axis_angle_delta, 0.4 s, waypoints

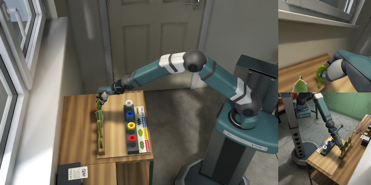R 291 -694 165, 49 -16 -86, -32 -95 0, 0, tips 15 39 124, 17 53 126, 6 43 74. Base. Camera 1089 18 1358, -60 -35 -72, -50 87 0

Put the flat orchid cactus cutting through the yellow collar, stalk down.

position: 0.0 0.1 3.5; rotation: -0.25 0.65 -0.72 0.1; thumb: 0.1 0.8 -0.2; index: 0.1 -0.8 -0.2; middle: 0.0 0.0 -0.5
base: 0.0 0.0 0.0
